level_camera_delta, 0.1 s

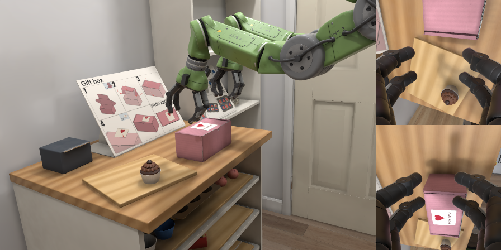R 127 245 1247, -19 98 -3, 82 14 -56, 40, tips 19 -28 147, 18 29 147, -18 28 147, -18 -28 146. L -26 249 1003, -28 94 20, 78 34 -53, 60, tips 18 38 147, 18 -38 147, -18 -38 146, -18 38 146. Base. Camera 414, -2 28 96, 100 6 0

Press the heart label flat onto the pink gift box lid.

done
